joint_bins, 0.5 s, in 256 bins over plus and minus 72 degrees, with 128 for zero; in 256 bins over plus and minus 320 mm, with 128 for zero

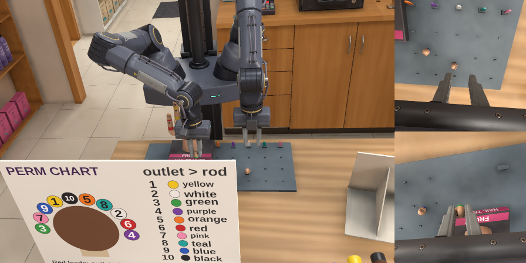R joints 6 67 44 85 -67 68 -108, 508 -19 887, 0 0 -100, -17 -99 0, 16. L joints -23 48 -26 87 -2 50 -1, 531 167 934, 0 0 -100, 12 99 0, 29. Torso joints 561. Camera 1580 64 1737, -81 -5 -58, 0 100 -9

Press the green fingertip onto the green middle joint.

124 96 135 136 154 142 183 0 137 144 138 123 121 116 102 66 128
